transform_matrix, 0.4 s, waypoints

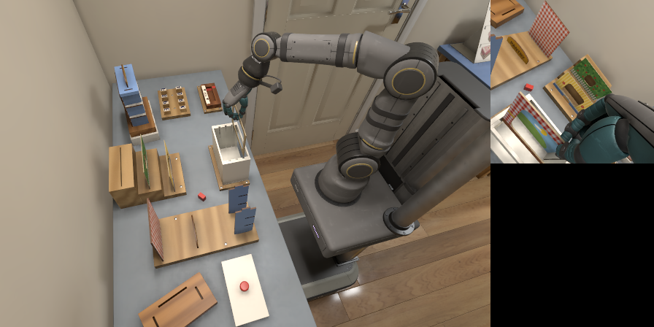R 341 -210 243, -18 -5 -98, 98 6 -19, 0, tips 13 34 104, 18 44 103, 4 43 103. Base. Camera 508 349 810, -20 -55 -81, -96 27 5
matrix: -0.069 0.981 -0.182 0.341 0.997 0.061 -0.050 -0.210 -0.038 -0.185 -0.982 0.243; gripper: 0.000; thumb: 0.013 0.034 0.104; index: 0.018 0.044 0.103; middle: 0.004 0.043 0.103
base: 0.000 0.000 0.000

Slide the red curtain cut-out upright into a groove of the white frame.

matrix: -0.068 0.972 -0.223 0.342 0.997 0.074 0.019 -0.215 0.035 -0.221 -0.975 0.188; thumb: 0.013 0.044 0.101; index: 0.017 0.039 0.101; middle: 0.004 0.039 0.100
